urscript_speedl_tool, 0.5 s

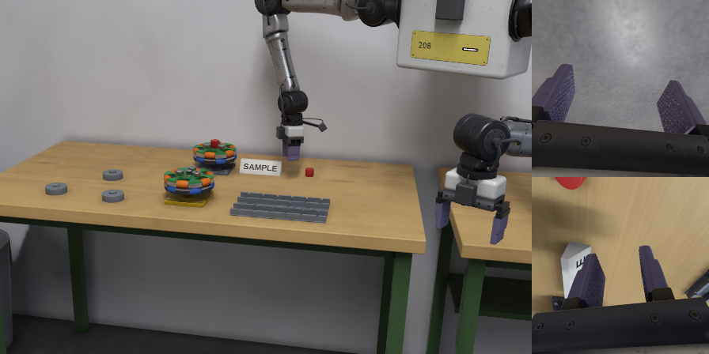R 94 557 1966, 0 100 -1, 26 0 -97, 41. L 385 435 1071, 0 100 0, 76 0 -64, 94. Base. Camera 645, 1 31 95, 100 -2 0

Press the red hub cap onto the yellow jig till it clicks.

speedl(in_tool([0.150, -0.060, 0.016, 0.00, 0.01, -0.77]), a=5) # right
rq_move(144) # right
speedl(in_tool([0.000, 0.000, 0.000, 0.00, 0.00, 0.00]), a=5) # left
rq_move(0) # left
set_base([0.000, 0.000, 0.000])
